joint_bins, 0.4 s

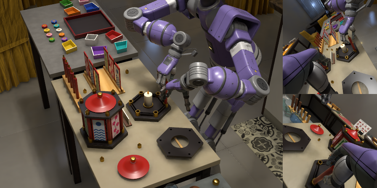R joints 104 6 -97 128 39 -98 99, 336 110 113, 3 0 -100, 94 35 3, 28, tips 14 25 124, 24 68 125, 6 68 126, -10 41 62. L joints 50 67 2 100 103 -99 -49, 415 364 223, 1 0 -100, -36 93 0, 96, tips 15 12 123, 21 -106 124, 4 -106 125, -13 -107 122. Torso joints 446. Base. Camera 1036 1502 1270, -30 -73 -61, -92 39 -2

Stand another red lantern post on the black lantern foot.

132 128 137 131 137 123 126 75 128 128 128 128 128 128 128 128 128 128 128 129 128 128 128 128 128 128 128 255 128 128 128 128 128 128 128 128 128 128 128 128 128 128 128 128
